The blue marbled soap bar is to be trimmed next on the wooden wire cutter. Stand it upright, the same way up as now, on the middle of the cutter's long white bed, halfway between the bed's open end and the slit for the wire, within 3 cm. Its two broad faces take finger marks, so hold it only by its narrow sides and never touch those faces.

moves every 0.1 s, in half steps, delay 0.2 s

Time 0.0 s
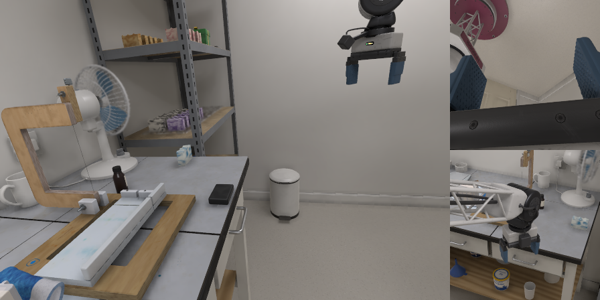C519 R597512407500600500447500585094e728406341

hold
R492502504
R478506509
R456512520500502500500
R430518531500506500500
R412524539500512500500
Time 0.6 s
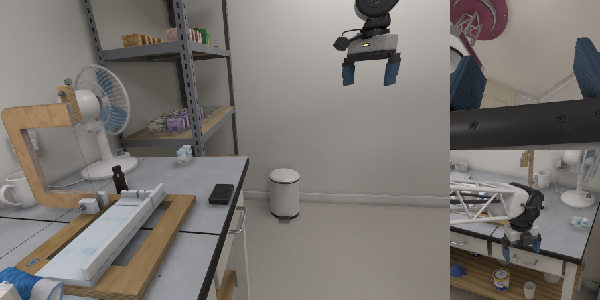C519 R592513409500600500448500585094e723406344

R401526544500516500500
R397528546500518500500
R395528545500520500500
R395528545502522501500
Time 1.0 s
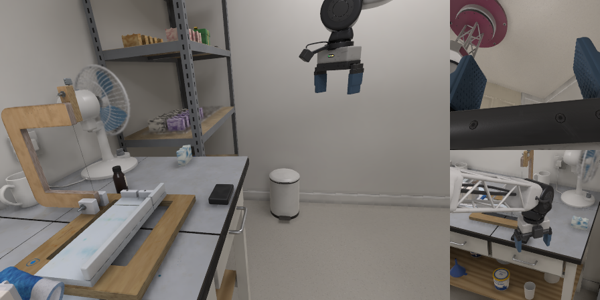C519 R575517416501600500455500590094e708408351

R395528545502522501500
R397530546500522503500
R397530546499522502500
R397530546500522500500
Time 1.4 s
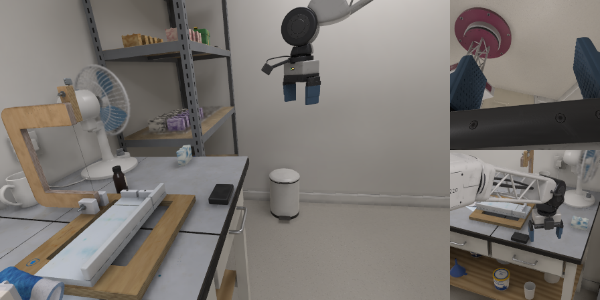C519 R551524427500600500472500596094e681415364

R397532546502522501500
R398532544502522501500
R398532544500522500500
R398532544500522500500
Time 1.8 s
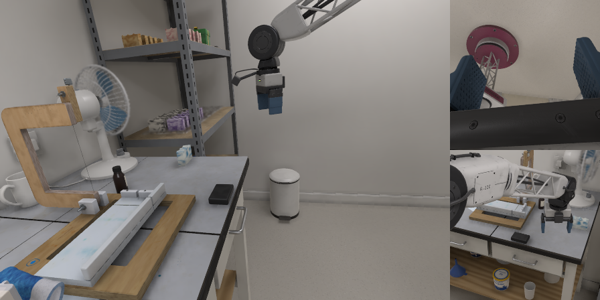C519 R529531437500600500488500599094e661424373

R400534545500520503500
R401536544500520503500
R402536545502522501500
R404536543500522500500
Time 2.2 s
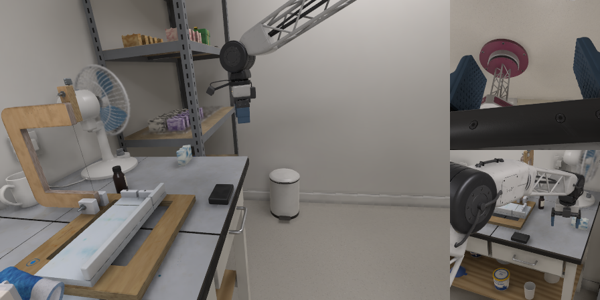C519 R511537445500600500501500600094e646433380

R406536543500520500500
R410536541502516501500
R412536539500514503500
R416536537500512503500
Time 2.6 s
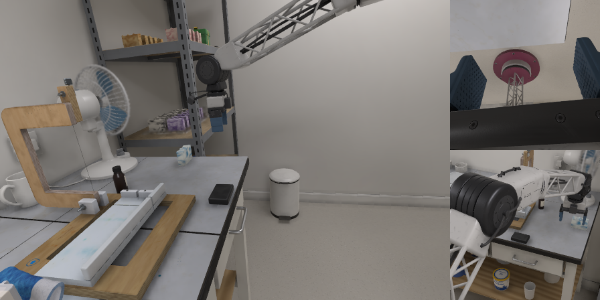C519 R489545455501600500517500598094e624452390

R418538537
R433532530500502500500
R453524520
R475510511
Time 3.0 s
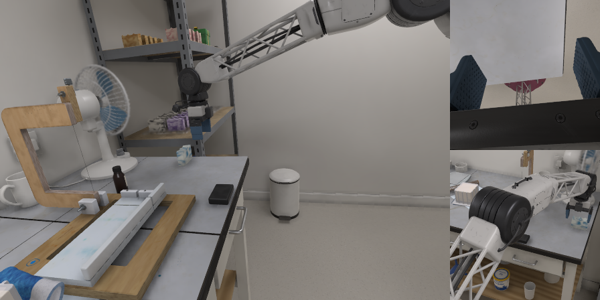C519 R472553462501600500523500597094e610468397

R489504505
hold
hold
hold
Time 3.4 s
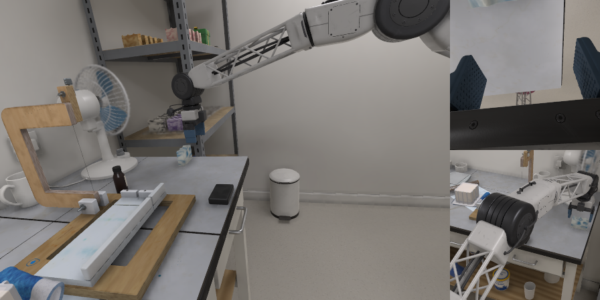C519 R469554464500600500523500597094e607472398

R492502501
R480504503
R465508507
R451510509
R448518509
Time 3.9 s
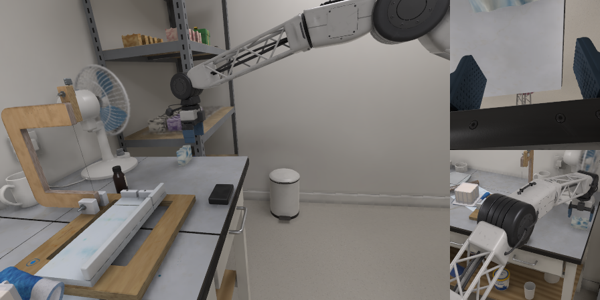C519 R467554464500600500523500597094e605473399

R454526508
R468538506
R482542501
R493546500
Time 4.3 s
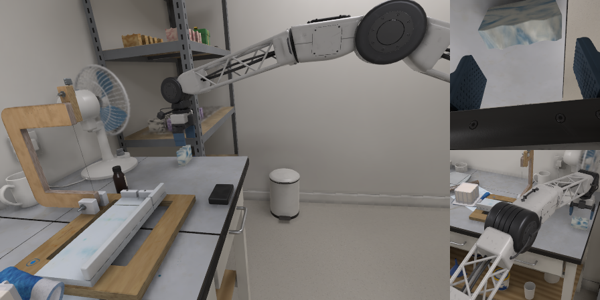C519 R457558466500600500523500597094e597485401

R497548500
R500546500
R500542500
R500534500
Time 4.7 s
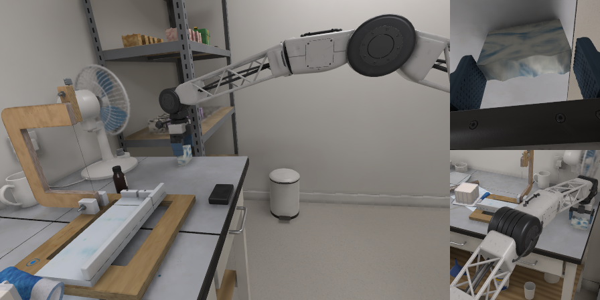C519 R454568466500600500523500597094e594491402

R500526500
R500514500
hold
hold
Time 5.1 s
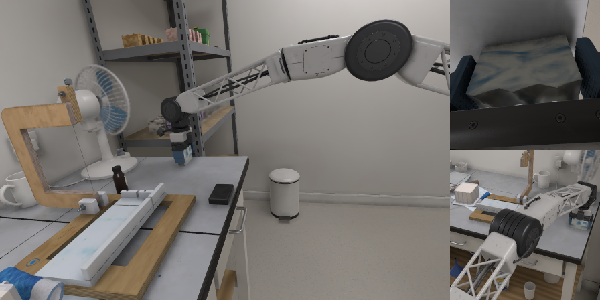C519 R455575466500600500523500597094e594493403

R500498500500500500495
hold
hold
hold
R500500500500500500495
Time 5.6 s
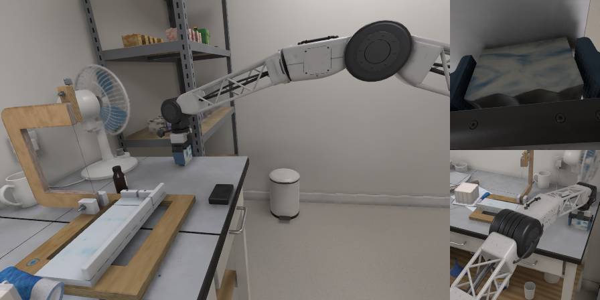C519 R454575466500600500523500597091e594493403

hold
R500500500500500500495
hold
hold
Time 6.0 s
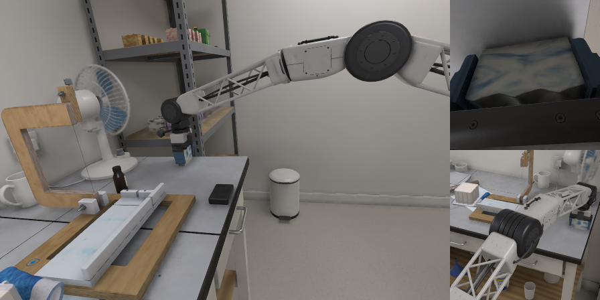C519 R455575466500600500523500597086e594493403

hold
R500486500
R501470498
R501448496
R500436490
R501426476
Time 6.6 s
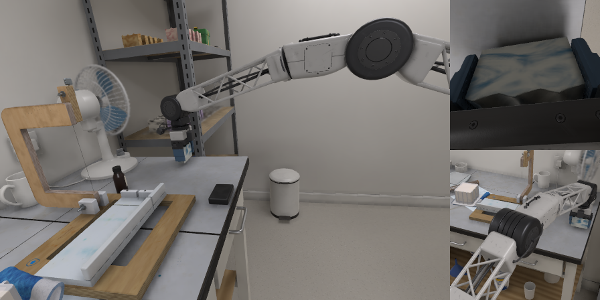C519 R455570466500600500523500597086e594491402

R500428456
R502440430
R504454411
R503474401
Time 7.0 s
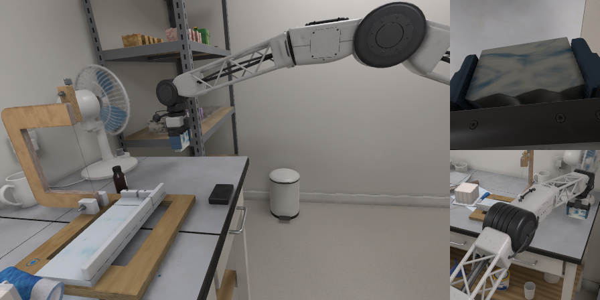C519 R455557459500600500523500597086e596485399

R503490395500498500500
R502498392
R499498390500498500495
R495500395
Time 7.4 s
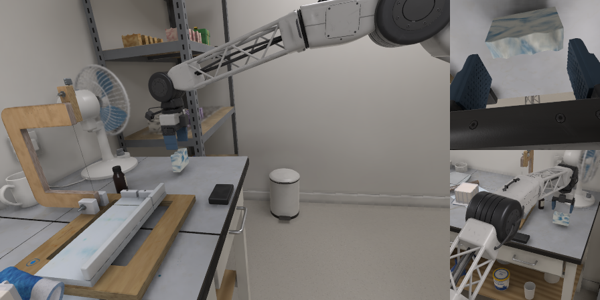C519 R455552439500600500522500598081e600475388

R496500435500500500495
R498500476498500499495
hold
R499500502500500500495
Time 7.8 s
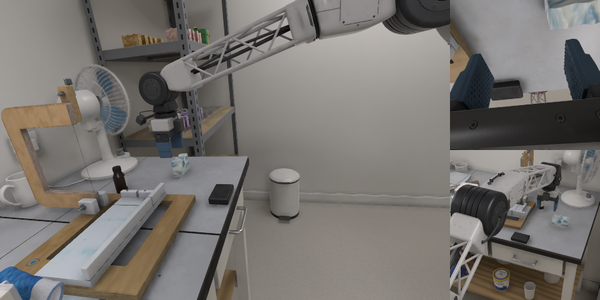C519 R455552421500600500522500598072e601469378

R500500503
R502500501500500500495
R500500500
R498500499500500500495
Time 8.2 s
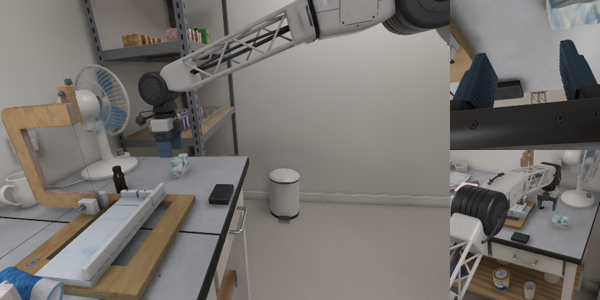C519 R454552421500600500522500598062e601469378

R498500499500500500532
hold
hold
hold
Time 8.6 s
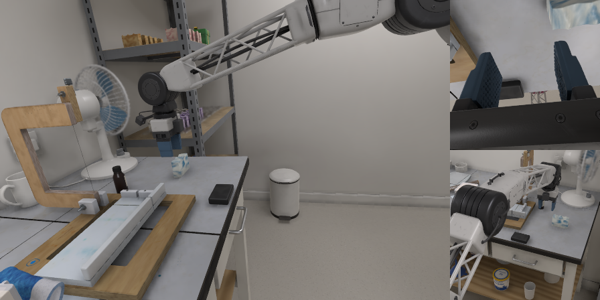C519 R454552421500600500521500598063e601469378

hold
hold
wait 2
R500502510
R502504521
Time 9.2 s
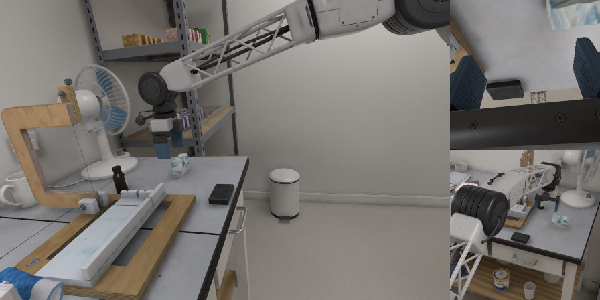C519 R454552421500600500521500598094e601469378

R503508537
R502510548
R500512554
R501512553500502500500
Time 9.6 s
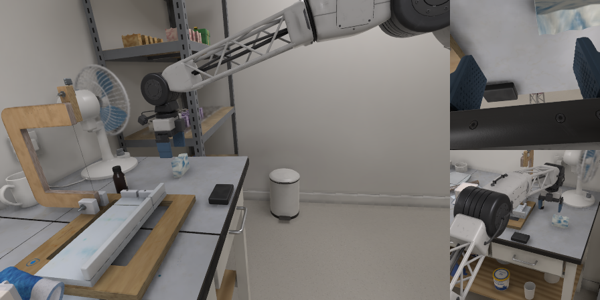C519 R455553427500600500522500598094e601470380

R503514547
R502520538
R500526530
R501530523
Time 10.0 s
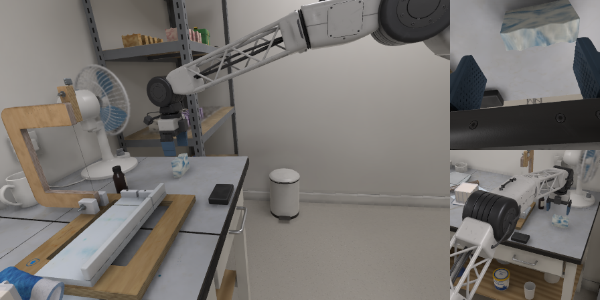C519 R455556437500600500522500597094e600474386

R501534513
R500536503
R500540500
R498540499
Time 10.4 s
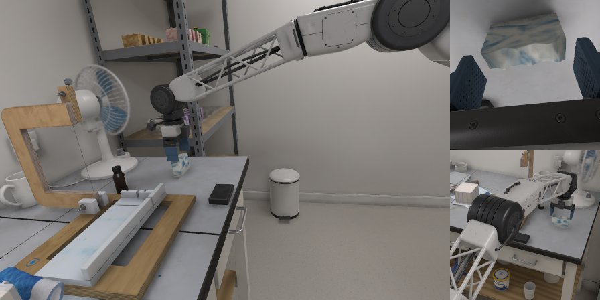C519 R455564441500600500522500597094e598478389

R500542500
R500540500
R500534500
R501526498
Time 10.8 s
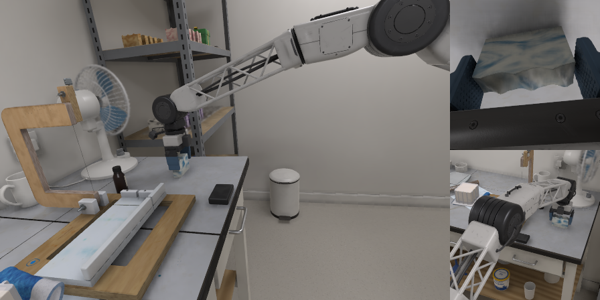C519 R455571441500600500522500597094e597480389

hold
R500504500
hold
R500500500500500500495
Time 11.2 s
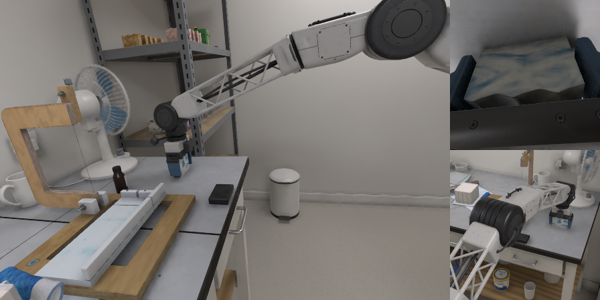C519 R455575441500600500522500597094e596482389

R500500500
hold
hold
R500500500500500500495
R500500500500500500495
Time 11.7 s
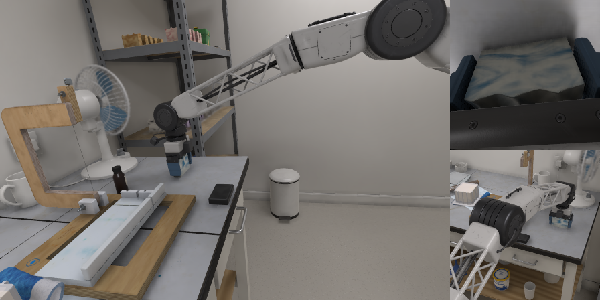C519 R455575441500600500522500597089e596482389

R500500500500500500495
hold
R500500500500500500495
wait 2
R500486500
R500470500
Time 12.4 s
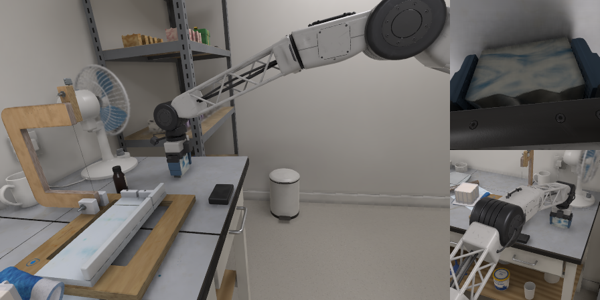C519 R455575441500600500522500597086e596482389

R500450497
R499438492
R498428476
R498426459
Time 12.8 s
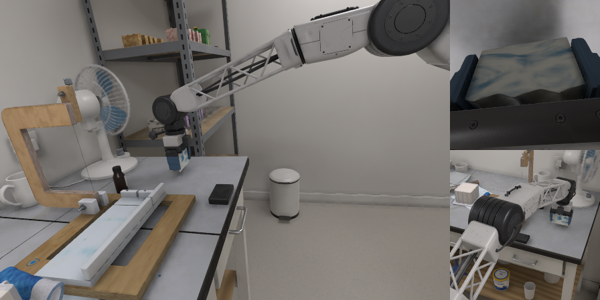C519 R455566440500600500522500597086e598479388

R496436435
R494452416
R493474401500498500500
R491486397
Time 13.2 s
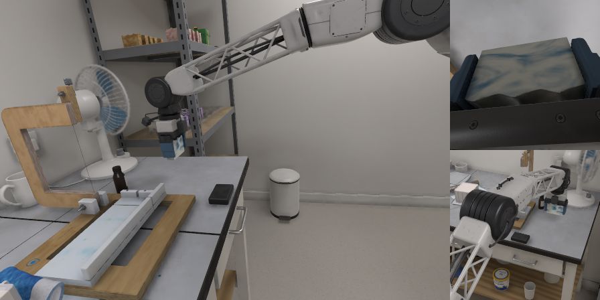C519 R454554427500600500522500597086e600472381

R488496392
R485498392
R481500391500498500500
R474502389
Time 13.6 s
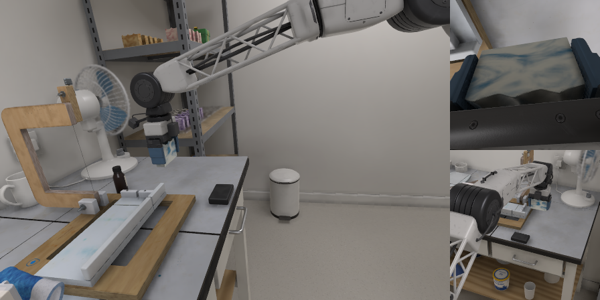C519 R452552406500600500522500598086e601468371

R469500393
R464498394498498499500
R459500398
R455500402
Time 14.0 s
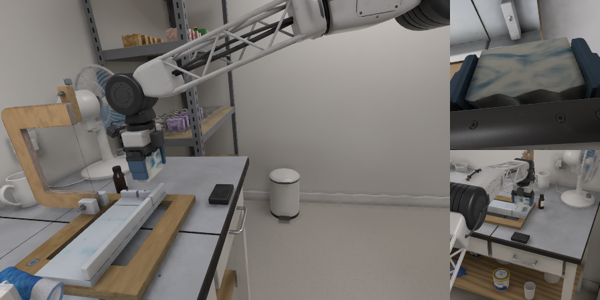C519 R445552383500600500520500598086e597470360

R453502406
R451502407
R454512411
R459518420
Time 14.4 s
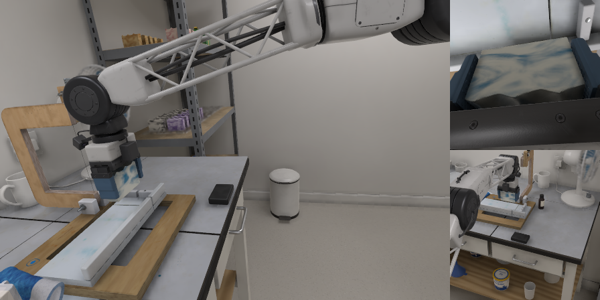C519 R437552365501600500520500598086e591476353

R472522447
R484524471
R494516491
hold
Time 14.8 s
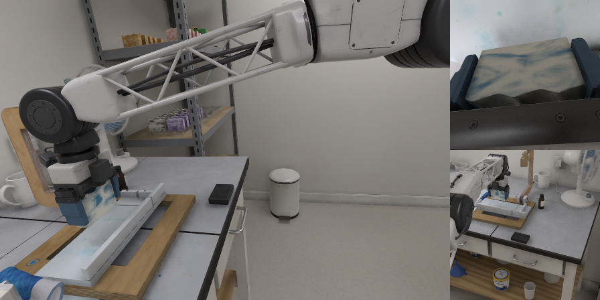C519 R429557351501600500520500598086e584486346

R500498500
R500498500
hold
hold
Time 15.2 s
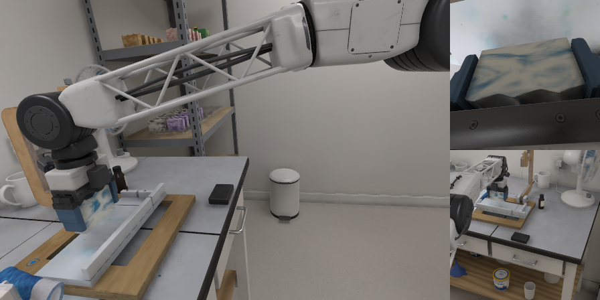C519 R429558350501600500520500598086e584486345

R500506500
R500516500
R500524500
R501526498
R501524498502498501500
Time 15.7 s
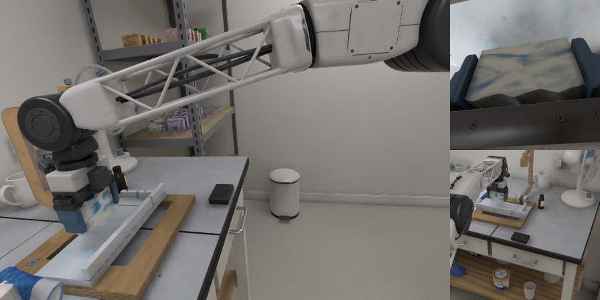C519 R429560350501600500520500598086e583487346

R500520500
R500514500
R502514501
R500512500
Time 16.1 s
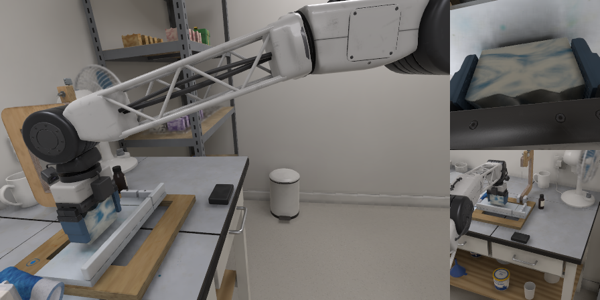C519 R429564350500600501519499598086e583488345

R500510500
hold
hold
R500502500500500500510
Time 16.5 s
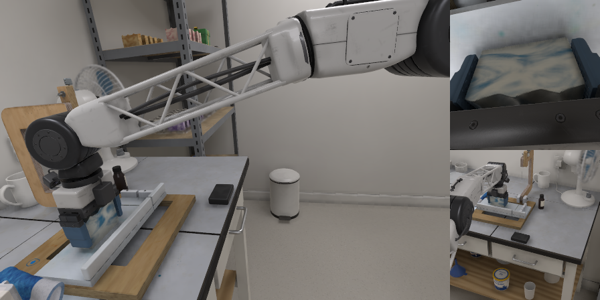C519 R429567350500600501519499598086e583488345

hold
hold
hold
R500498500
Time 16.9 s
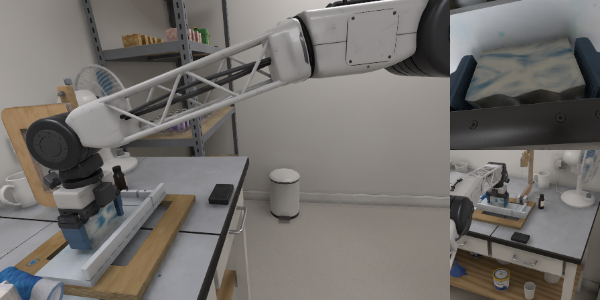C519 R429567350500600500519500598094e583488345

R500490500
R500478500
R500462500
R502448501
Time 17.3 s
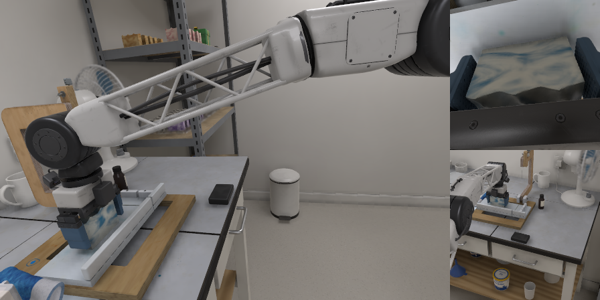C519 R429565350500600500519500598094e583488345

R500438500
R502434501
R510432497
R521432495
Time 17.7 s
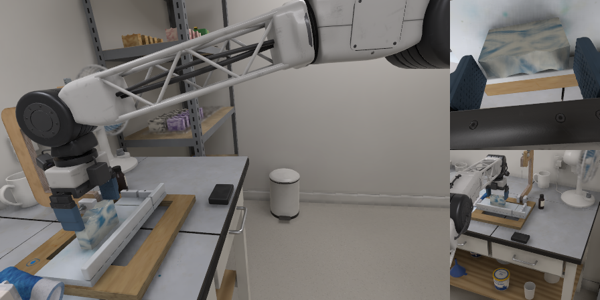C519 R429555350500600500519500598094e584485345

R539438491
R554448490
R564464487
R563478489
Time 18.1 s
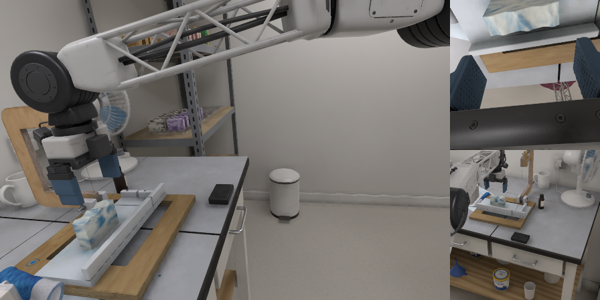C519 R435541349500600500519500598094e589477345

R549486491
R532492494
R515496496
hold
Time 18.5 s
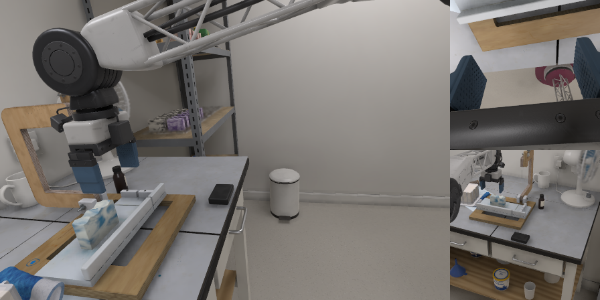C519 R447537347500600500519500598094e602462343

hold
hold
hold
hold
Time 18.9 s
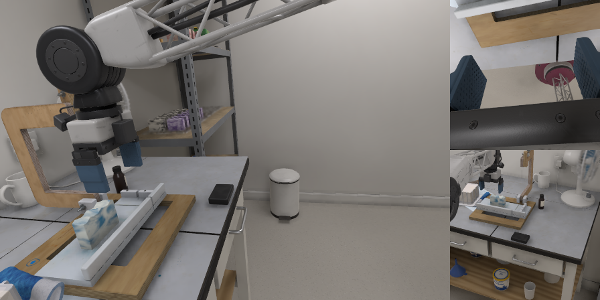C519 R448536347500600500519500598094e602462343

hold
hold
hold
hold
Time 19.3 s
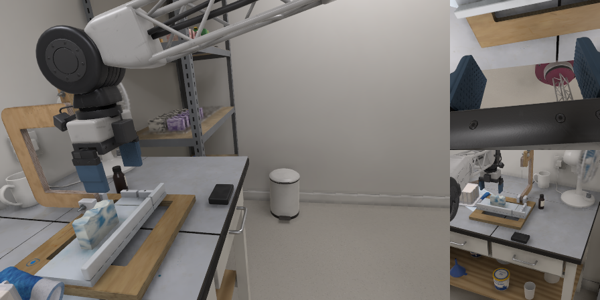C519 R448536347500600500519500598094e602462343

hold
hold
hold
hold
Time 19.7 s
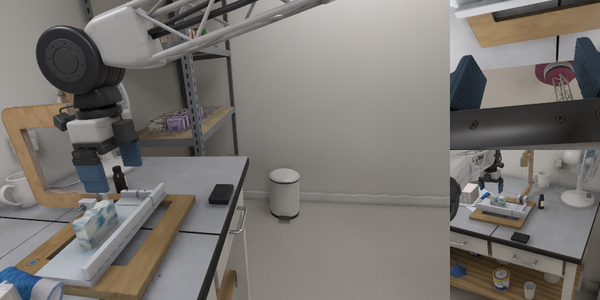C519 R448536347500600500519500598094e602462343

done
